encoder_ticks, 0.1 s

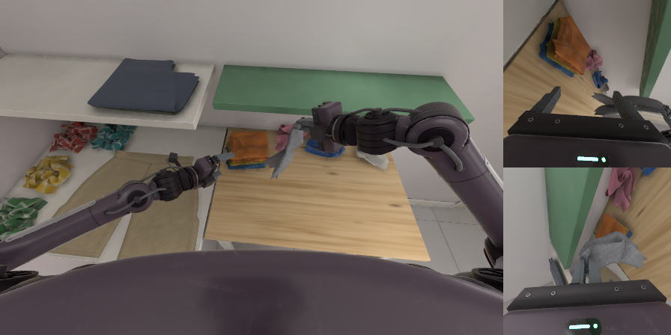R joints 20 57 -14 133 -60 -28 -1, 503 -144 375, 68 45 -58, -48 -32 -82, 6. L joints 13 63 -51 120 -8 -14 -53, 473 97 210, 62 -61 -48, 16 -50 85, 100. Torso joints 860. Base. Head 0 58. Camera 123 0 757, 53 0 -85, 0 -100 0
2278,2699,1891,3556,1368,1732,2037,6,2192,2767,1473,3416,1961,1888,1442,100,860,0,0,2048,2047,2708

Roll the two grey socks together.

2278,2700,1891,3556,1369,1733,2037,7,2203,2764,1457,3417,1967,1905,1342,100,860,0,0,2048,2047,2708
